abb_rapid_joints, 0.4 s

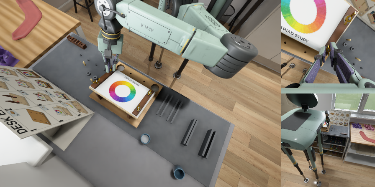R joints -51 102 73 133 84 92 -117, 604 -102 894, 26 1 -97, 53 -84 13, 11. Torso joints 592. Base. Camera 807 169 1375, -34 -18 -92, -57 82 5
MoveAbsJ [-50.8,102.4,73.4,132.6,84.5,92.4,-116.5], vmax, fine, tool0;
g_MoveTo 11.2;
Set_torso [592.1];
Set_base [0.0,0.0,0.0];

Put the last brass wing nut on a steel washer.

MoveAbsJ [-50.7,101.6,73.6,132.8,85.4,92.7,-99.5], vmax, fine, tool0;
g_MoveTo 0.0;
